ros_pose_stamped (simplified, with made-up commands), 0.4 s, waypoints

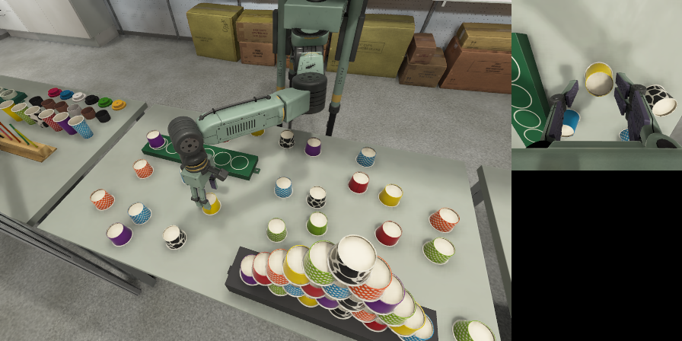R 851 -158 891, 0 0 -100, 100 -1 0, 62. Base. Camera 1174 155 1517, -57 -26 -78, -33 94 -7
pose: {position: {x: 0.8514, y: -0.1577, z: 0.8912}, orientation: {x: 0.709, y: 0.705, z: 0.000, w: 0.001}}
gripper: {position: 0.0616}
base: {forward: 0.0000, left: 0.0000, turn_left: 0.000}

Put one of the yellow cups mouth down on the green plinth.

pose: {position: {x: 0.8569, y: -0.1544, z: 0.8576}, orientation: {x: 0.709, y: 0.705, z: 0.001, w: 0.001}}
base: {forward: -0.0001, left: 0.0001, turn_left: 0.000}
